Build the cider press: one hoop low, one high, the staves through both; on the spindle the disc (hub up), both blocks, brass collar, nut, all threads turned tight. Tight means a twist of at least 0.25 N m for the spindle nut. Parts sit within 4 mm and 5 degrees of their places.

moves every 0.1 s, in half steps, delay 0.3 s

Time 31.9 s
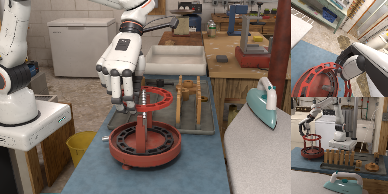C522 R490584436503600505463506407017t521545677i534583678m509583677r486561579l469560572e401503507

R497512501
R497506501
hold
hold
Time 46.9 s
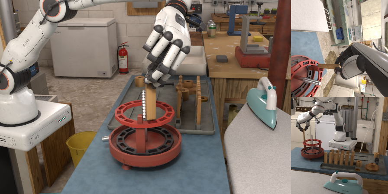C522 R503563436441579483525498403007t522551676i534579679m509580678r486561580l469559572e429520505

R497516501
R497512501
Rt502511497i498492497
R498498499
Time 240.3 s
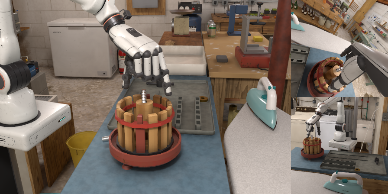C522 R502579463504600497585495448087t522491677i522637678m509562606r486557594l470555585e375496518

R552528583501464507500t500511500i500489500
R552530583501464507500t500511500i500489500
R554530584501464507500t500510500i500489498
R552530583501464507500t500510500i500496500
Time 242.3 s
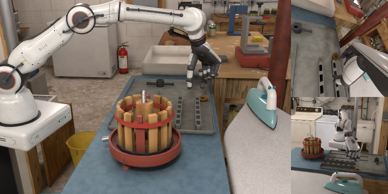C522 R556612552482596481568526569045t521521675i521612676m509562606r486557594l469555585e445538528

R499514497
R499504497
R498498499
hold
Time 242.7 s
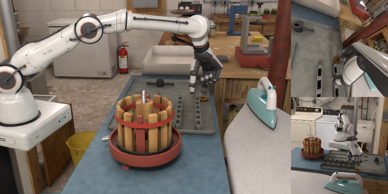C522 R557618554482596480565527571045t521521675i521612676m509562606r486557594l469555585e448543529

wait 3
R496496498
hold
hold
R496498498
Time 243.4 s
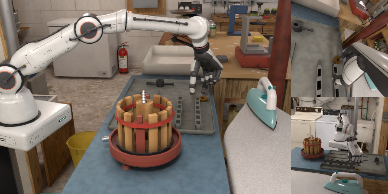C522 R557618554482596481565526571045t521521675i521612676m509562606r486557594l469555585e448543529

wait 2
R499504497
R501518498
R501526498
R501524498
R499516497
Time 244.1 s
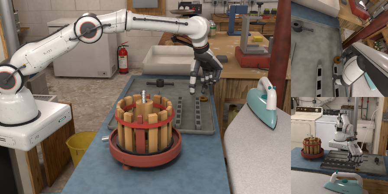C522 R557619554482597481565526571045t521521675i521612676m509562606r486557594l469555585e448544529

R498510499
R495506502
R493504506
R491504509i500502501
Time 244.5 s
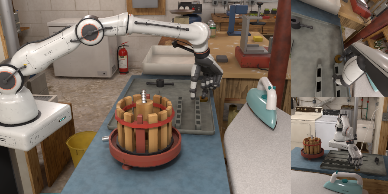C522 R558624554482597481565526571044t521521675i521611676m509562606r486557594l469555585e449545529

R488504512
R485502518
R486496522
R485496524
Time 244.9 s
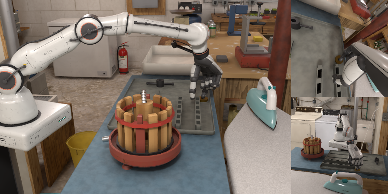C522 R557625555482597481565526571044t521521675i521611676m509562606r486557594l469555585e448543529

R486498522500500500500
R486498522
R486496522
R490490517i501502500
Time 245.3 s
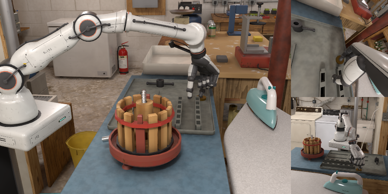C522 R555625560482597481565526571044t521521675i521612677m509562606r486557594l469555585e446540531

R495482506503500499500t500499501i501501499
R502482505506500496500t500503496i500495491
R507492508509500491500t500504492i500494491
R512502512512500488500i500495491
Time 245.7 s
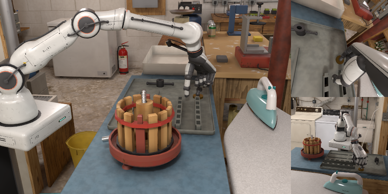C522 R553624564482597481566526571045t521521675i521613676m509562606r486557594l469555585e444538533

R515506511513500486500t500499499i500498495
R517506512513500486500t500503494
R516506514515500487500t500504497i500499501m500500499r500500499l501500499
R514506513515500487500t500507496i500496500m500500496r500501497l501500497
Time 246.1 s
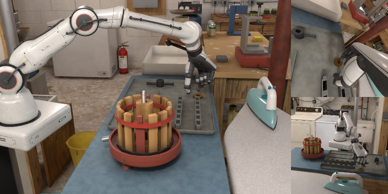C522 R555623567488599488567517573037t521525668i522605665m509562606r486557594l469555585e443536532

R511508509512500488500t500500497i500500499m500500501r500501500l501500500
R506506505508500493500t500499498m500500502r500500501l500500501
R502504501t500498499m500500502
R498500499
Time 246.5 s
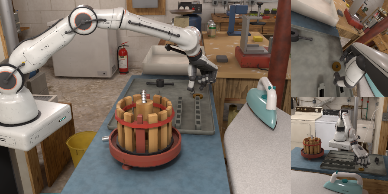C522 R559625571497600498567504574031t522530664i522603664m509562603r486557592l470556583e443535530

hold
hold
R498496499501500498500
hold
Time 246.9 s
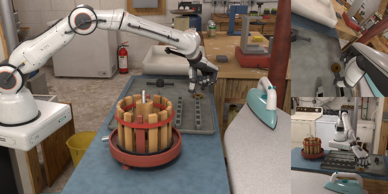C522 R560626571499600500568501574034t522528662i522605663m509562606r486557594l469556585e443535530

hold
R498500499
R500512500
R501526498500502500500
R501526498
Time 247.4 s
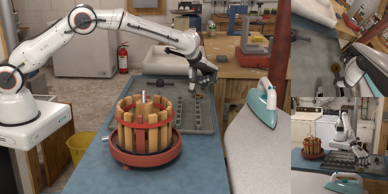C522 R560626571500600500568500574034t522528662i522605663m509562606r486557594l469556585e443535530

R500518500t501502495i501498495
R498512499t502505492i502495493
R496510498
R498506499t501502498i501496498
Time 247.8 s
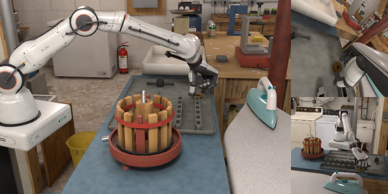C522 R561631571499600500568500573034t522528662i522605663m509562606r486557594l469556585e444537530

R498504499t499497504i500495500
R498504499i500495500
R496504498t499499502i500499500
R496510498t500507498i501496498m500500498r500500499l501500499
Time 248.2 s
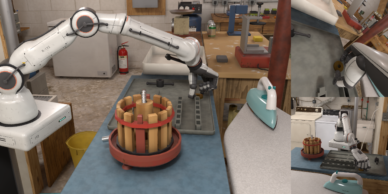C522 R561634571500600500568500573027t523532655i524599657m509562606r486557594l469556585e445538530

R496512498t501513496i502490496m500499495r500500496l501501496
Rt501517495i502486494
Rt502515496i502487495m500500495r500500496l501501496
R498500499t502515495i502487496m500500495r500500496l501501497
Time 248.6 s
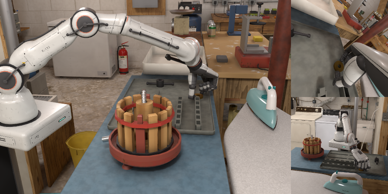C522 R561634571500600500568500573026t523532656i524596656m509562604r486557593l470556584e445538531

R498492499m500500496r500501496l501501497
R496486498m500500496r500501496l500501497
R496480498m500500496r500501496l500501497
R496474498m501500496r500501496l500501497
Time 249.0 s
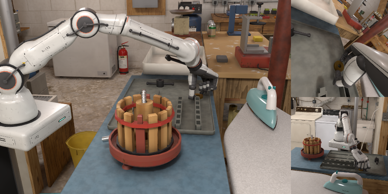C522 R561634571500600500568500573023t523533655i524595655m509561597r486557587l470557579e445538530

R498472499t500509497i502490495m501501496r499501496l500501497
R498476499t500506498i501492496m500501497l500501497
Rt500508498i502490496m500502498r499502498
Rt500510497i502489495
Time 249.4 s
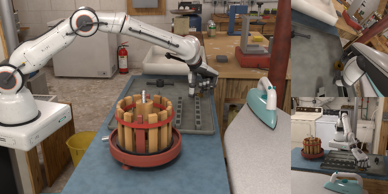C522 R561630571500600500568500573022t524535655i524596657m509561592r486559582l470559575e444536530

Rt500512497i502488495r500502499
R496494500t501513496i503486494
R496478500
R495462496t501516495i503483493
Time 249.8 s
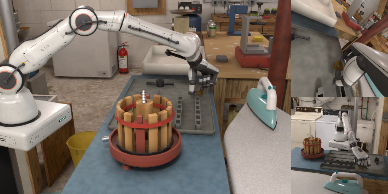C522 R561629571500600500568500573023t524535655i524595656m510563589r485560580l469560572e443536530

R489458482
R478464466501500498500
R467462443
R455456425503500499500
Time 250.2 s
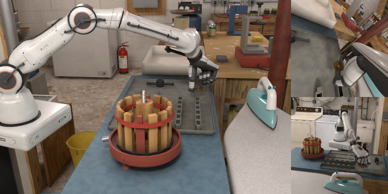C522 R560623570500600500568500573023t524535655i524595657m510563589r486561579l469560572e442533529

R451454416503500499500
R450456413
R450458413502500501500
R450456413502500501500
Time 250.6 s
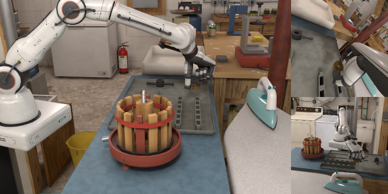C522 R554616558502600502568497573023t524535655i524595657m510563589r486561579l469560572e435525525

R450456413
R451456416502498501500
R450456413
R450454413502500501500
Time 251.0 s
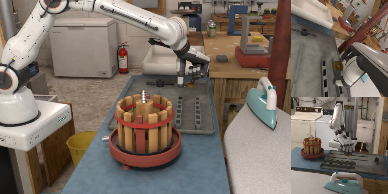C522 R543605537504600503569495573023t524535655i524595657m510563589r486561579l469560572e422513516

R449456415
R448456412500500500500
R451456416
R450456413501500503500
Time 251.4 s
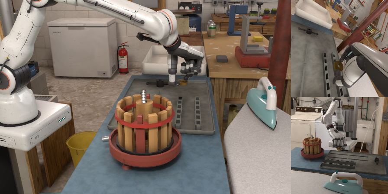C522 R534597520505600505568493573023t524535655i524595657m510563589r486561579l469560572e415509512

R450456413501500503500
R450456413502500501500
R450456413
R451458414502500501500
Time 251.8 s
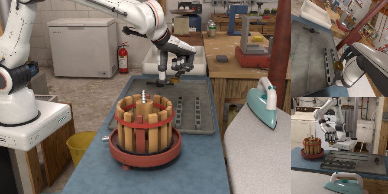C522 R523587499507600506568491572023t524535655i524595657m510563589r486561579l469560572e405505506

R450456413
R451456416502500501500
R451456416
R451460416502500501500
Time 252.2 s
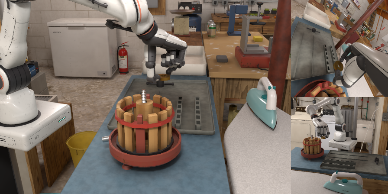C522 R514579483508599508568489572023t524535655i524595657m510563589r486561579l469560572e401504503

R453466419
R458476428
R471502452
R482526472500500500500
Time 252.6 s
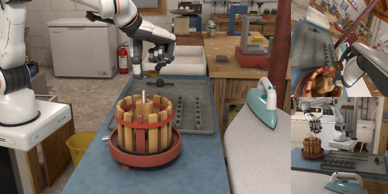C522 R503569462510599509568487572023t524535655i524595657m510563589r486561579l469560572e399505496

R492534490
R495530496499500502500
R498516499
hold
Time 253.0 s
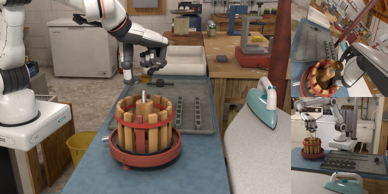C522 R499572455510599509568486572023t524535655i524595657m510563589r486561579l469560572e399506493

hold
hold
hold
hold
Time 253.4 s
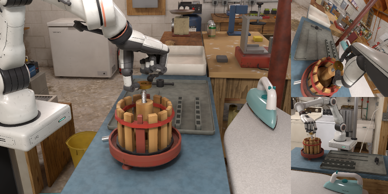C522 R499575455509599509568487572023t524535655i524595657m510563589r486561579l469560572e399506493

Rt500515496i503483492
R498498504
hold
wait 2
R499504502502500501500
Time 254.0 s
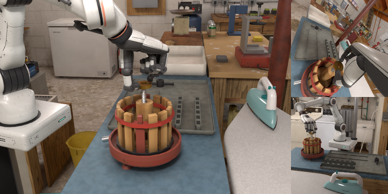C522 R499575455509599509568487572023t524534656i524595657m510563589r486561579l469560572e399506493

R499510502503500503500
R499518502
R497518501
R497510503
R497502501
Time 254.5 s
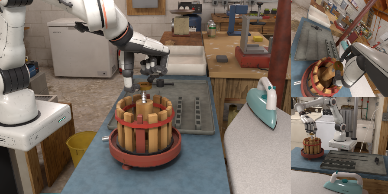C522 R499577455508599510569487572023t524534656i524595657m510563589r486561579l469560572e400506492

hold
hold
hold
R497520501
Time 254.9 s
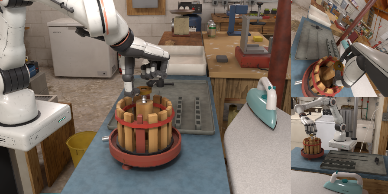C522 R499580455508599510569487572024t524534656i524595657m510563589r486561579l469560572e400507492

R497538501
R499538502
R499522502
R497508501
R497500501
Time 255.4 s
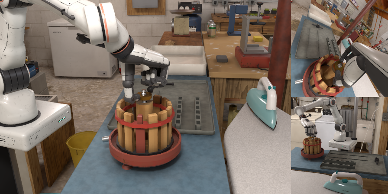C522 R499586455508599510569487572024t524534656i524595657m510563589r486561579l469560572e401507491

hold
hold
R499494502t500508498i501491496
R499492502t499500500i500499500
R497490501t500499500i500501500
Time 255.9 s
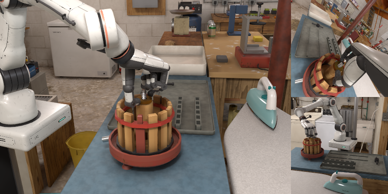C522 R499588455508599510569487572024t524534656i524595657m510563589r486561579l469560572e401507491

R497490501t500498500i500502500
R497490501t500498500i500503500
R497488501t498494506i498509504m500499507r500498506l501498505
R497466501t497496506i498509507m500498510r500498505l500498504
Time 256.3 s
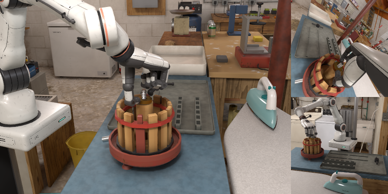C522 R499586455508599510569487572025t523533656i524595657m510563589r486561579l469560572e401507491

R497444501t497498503m499498510r500498509l501497508
R497436501t498500501m499500508l500499505
R497448501m500501506r500499507l500500504
R499468502t500500501r500499504l500500502
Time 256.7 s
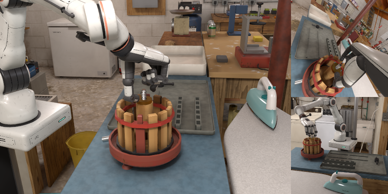C522 R499579455508599510569487572034t520528661i522605663m509561599r486558586l469557578e400506492

Rt502500500r500500503l501500502
Rl501500502
Rr500500501l501500502
hold
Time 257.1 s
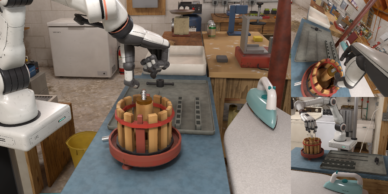C522 R499572455508599510569487572034t520528662i522606664m509562605r486557593l469556582e400506492

Rt501496504i500505505m499499506l500499501
Rt502484512i503519513m498506532
Rt498471514i506532513m498539561
Rt498468508i506529506m500575560
Rt500476501i508519500m502569534
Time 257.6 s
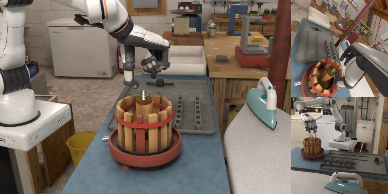C522 R499572455508599510569487572039t522525665i522610668m509561610r486557594l470556584e400506492

Rt502488499i506509499m502545508
Rt500493499i504505499m501519500
hold
hold
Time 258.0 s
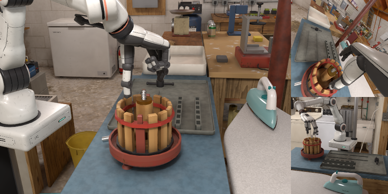C522 R499572455508599510569487572131t522489676i531646677m508636678r486557594l469555585e400506492

Rm500501500
R498498505t500503501i500493501m500497500
R501502527500498500500t500508501i500487501m500491500
R505508555500496500500t500513501i500485501m500488500
R510516584497496501500t500512500i501487500m500488500
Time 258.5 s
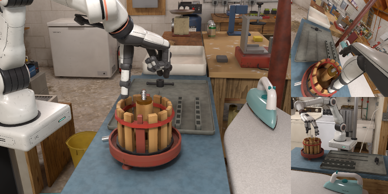C522 R499572455508599510569487572136t521484675i533648677m509649678r486557594l469555585e400506492

R514518599497496501500t500512500i501488500m500488500
R514520603497496501500t500513500i500488500m500488500
R513520605498494499500t500514500i500487500m500488500
R513520607500494500500t500513500i500488500m500488500
